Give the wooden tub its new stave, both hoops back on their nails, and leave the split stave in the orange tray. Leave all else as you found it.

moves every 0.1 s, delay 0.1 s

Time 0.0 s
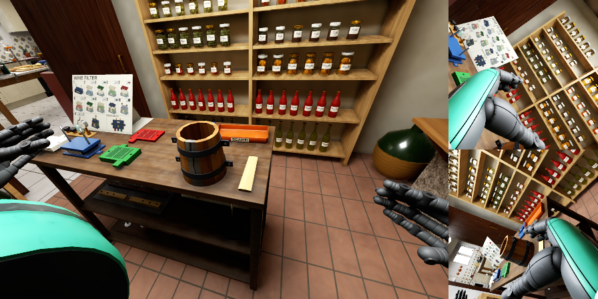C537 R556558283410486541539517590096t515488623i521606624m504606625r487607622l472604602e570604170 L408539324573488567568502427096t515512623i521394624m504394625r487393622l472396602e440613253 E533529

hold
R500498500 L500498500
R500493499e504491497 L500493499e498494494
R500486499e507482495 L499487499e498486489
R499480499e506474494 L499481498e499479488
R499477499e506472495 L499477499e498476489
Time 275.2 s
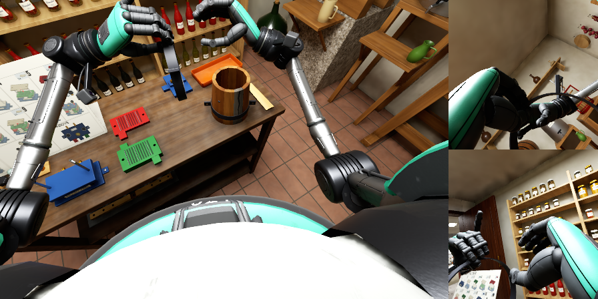C563 R487562361403518482475427563040t515520624i521574625m504574625r487575622l472577609e564593279 L471560343588534532457587524000t517459622i520447619m504450622r489454614l460378585e406584258 E492562

hold
hold
hold
hold
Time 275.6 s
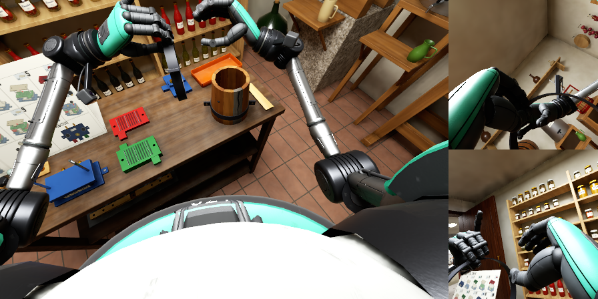C563 R487562361403518482475427563040t515520624i521574625m504574625r487575622l472577609e564593279 L471560343588535532457587524000t517459622i520447619m504450622r489454614l460378585e405584258 E492562

hold
hold
R497501499499500502500
R492503499497499503500e498500500
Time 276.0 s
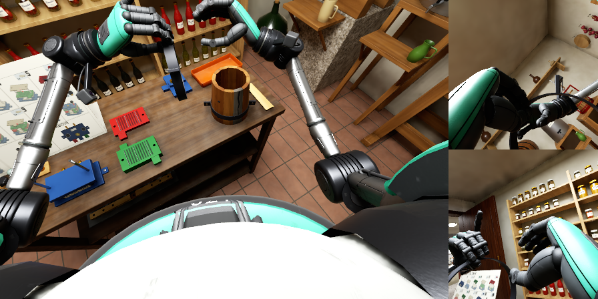C563 R487562361403518482475427563040t515520624i521574625m504574625r487575622l472577609e564593279 L471560343588534532457587524000t517459622i520447619m504450622r489454614l460378585e405584258 E492562

R485507498494498506500e496501500
R480509498492497509500e492501500
R477510497492498509500e489502499
R479507497494498507500e488502498
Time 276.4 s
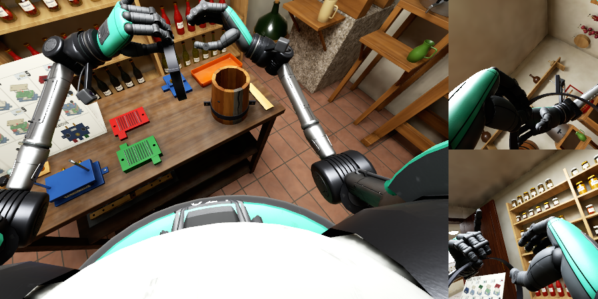C563 R482564361403508478479430568040t515520624i521574625m504574625r487575622l472577609e561593279 L471560343588534532457587524000t517459622i520447619m504450622r489454614l460378585e405584258 E492562

R482504496496499504500e488502498
R484502496e490502498
R485499496e493500499
R486499496e493500500
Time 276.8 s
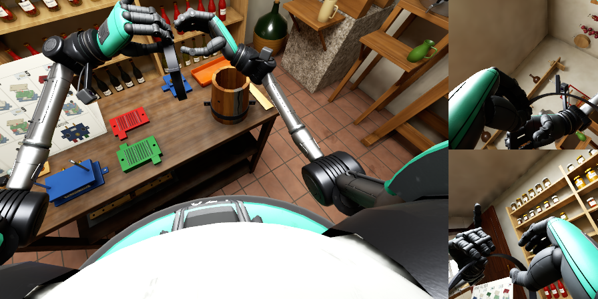C563 R474566359403500476482433572040t515520624i521574625m504574625r487575622l472577609e557594278 L471560343588534532457587524000t517459622i520447619m504450622r489454614l460378585e405584258 E492562

R486499496e493500499
R487500496e494501499
R491500497
R495500498
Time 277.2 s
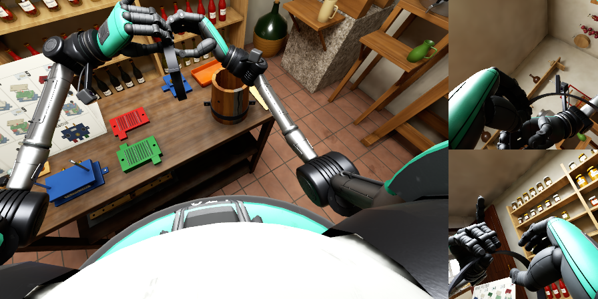C563 R469566358403500476482433572040t515520624i521574625m504574625r487575622l472577609e554594278 L471560343588534532457587524000t517459622i520447619m504450622r489454614l460378585e405584258 E492562

hold
R499500500
hold
hold
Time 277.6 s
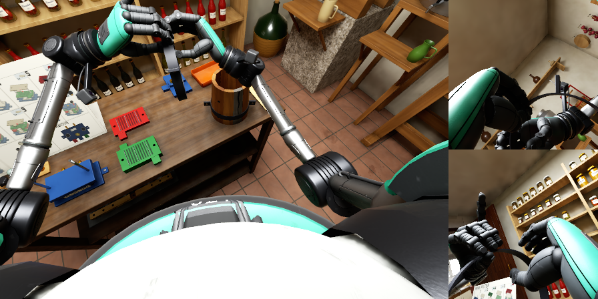C563 R467566358403500476482433572040t515520624i521574625m504574625r487575622l472577609e553594278 L471560343588534532457587524000t517459622i520447619m504450622r489454614l460378585e405584258 E492562

R500499499
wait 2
Rt500504500i500496500m500496500r500495500l500494500
hold
Ri500496500m500496500r500495500l500494500
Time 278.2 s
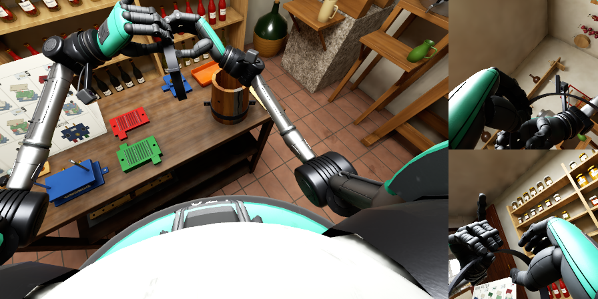C563 R467566357403500476482433572036t515521624i521572625m504572625r487573622l472574609e553594278 L471560343588534532457587524000t517459622i520447619m504450622r489454614l460378585e405584258 E492562

Rt500503500i500496500m500496500r500495500l501495500
Rt500503500i500496500m500496500r500495500l501495500
Ri500496500m500496500r500495500l500495500
Rt500503500i500496500m500496500r500495500l500495500
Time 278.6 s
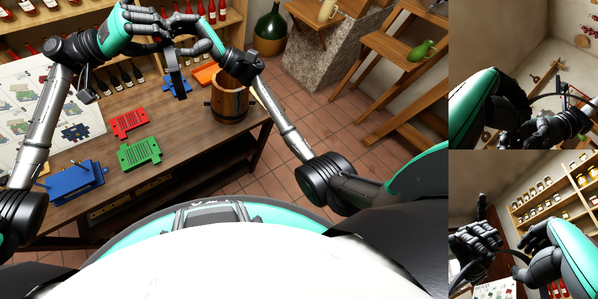C563 R467566358403500476482433572027t515525624i521567625m504567625r487566622l473568609e553594278 L471560343588534532457587524000t517459622i520447619m504450622r489454614l460378585e405584258 E492562

Rt500503500i500496500m500496500r500495500l500495500
Rt500503500i500496500m500496500r500495500l500495500
Rt500503500i500495500m500496500r500495500l500495500
Rt500504500i500495500m500496500r500495500l500495500
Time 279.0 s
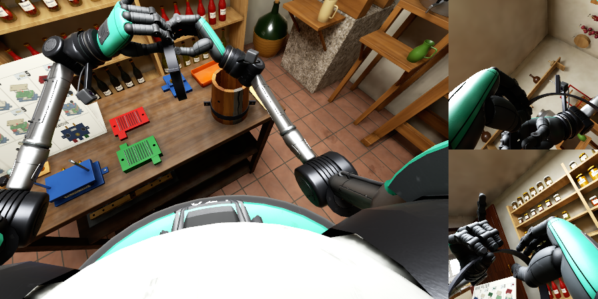C563 R467566358403500476482433572020t515528624i521563625m504563625r487560622l472562609e553594278 L471560343588534532457587524000t517459622i520447619m504450622r489454614l460378585e405584258 E492562

Ri500495500m500496500r500494500l500495500
Rt500504500i500495500m500496500r500494500l500495500
Rt500504500i500495500m500496500r500495500l500495500
Rt499504500i500495500m500495500
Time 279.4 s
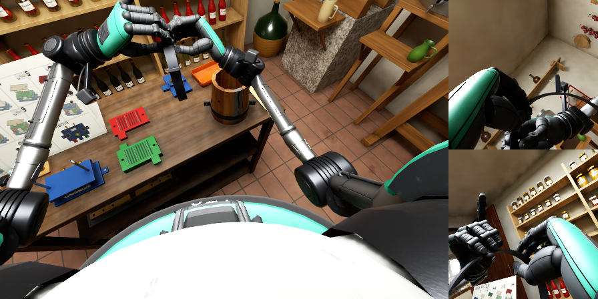C563 R467566358403500476482433572010t516532624i521557626m504558625r487553622l472555609e553594278 L471560343588534532457587524000t517459622i520447619m504450622r489454614l460378585e405584258 E492562

Rt499504500i500499500m500495500
Rt500504500m500495500
Rt500504500m500496500
Rt500504501m500500499
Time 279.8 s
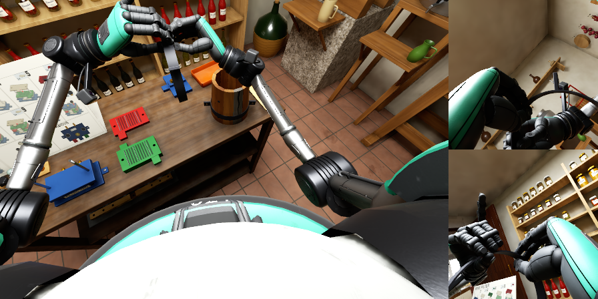C563 R467566358403500476482433572002t515537624i521555626m504553626r487551622l472553609e553594278 L471560343588534532457587524000t517459622i520447619m504451622r489454614l460378585e405584258 E492562

Rt500504500m500501499
Rt501505498i499496499m500497499r500496500l500497500
Rt502514494i499490497m500493498
Rt503523489i499485494m501489496
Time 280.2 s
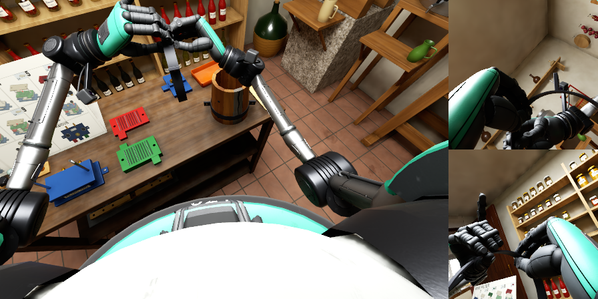C563 R467566358403500476482433572000t515540624i521554625m504553626r487550622l472551609e553594278 L471560343588534532457587524000t517459622i520447619m504451622r489454614l460378585e405584258 E492562

Rt503525488i499486494m501490495 Lt500500499i499492502m499491503r499491505l503502503
Rt503526488m501490495l501499500 Lt502517502i499495500m500494500r500490505l505502503
Rr501495498 Lt504520502i498495499m501494500r500491504l506502503
Lt505523502i498495499m501494500r500492502l502502503
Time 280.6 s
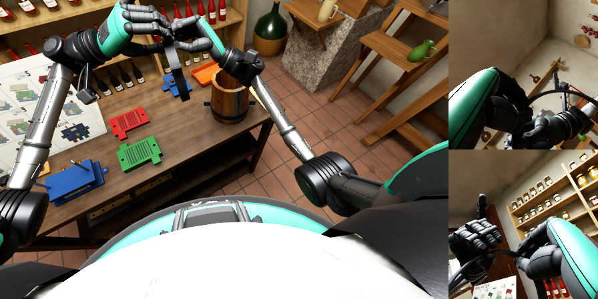C563 R467566357403500476482433572000t515540624i521552625m504552626r487549622l472549609e553594278 L471560343588534532457587524008t518466623i519442620m504445623r489446619l464379588e405584258 E492562

Rr501494497 Lt499517500i500490503m500492501r500492502l499508507
R500499500 Lt495509500i502489503m500492502r499492501l499508507
Li503493503m500492502r499492501l500508507
Li502496502m500491501r499492501l502509506
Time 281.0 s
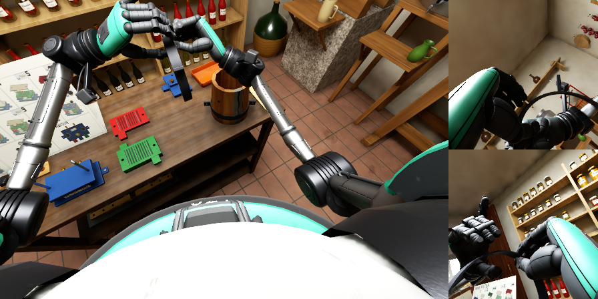C563 R467566358403500476482433572000t515540624i520552625m504552626r487547622l473549609e553594278 L471560343588534532457587524037t517486624i519432622m504437624r488437621l465387595e405584258 E492562

Lm500492501r500492501l502509506
Li501499502m500493500r500493500l502509505
Li500498501r500495500l503509504
Lt499501500i500498501l503509504
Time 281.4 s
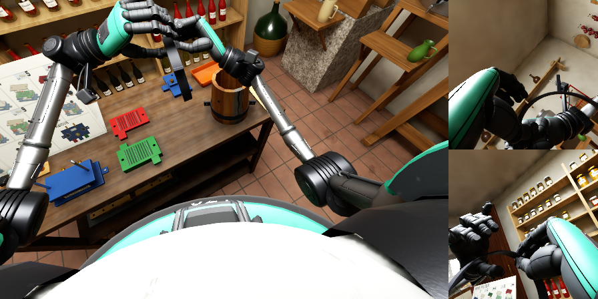C563 R467566358403500476482433572000t515540624i520552625m504552626r487547622l473549609e553594278 L471560343588534532457587524043t516486624i521429624m504427625r488427621l467397602e405584258 E492562

Li500498501l502508503
Ll502507503
Ll502507503
Ll502506502
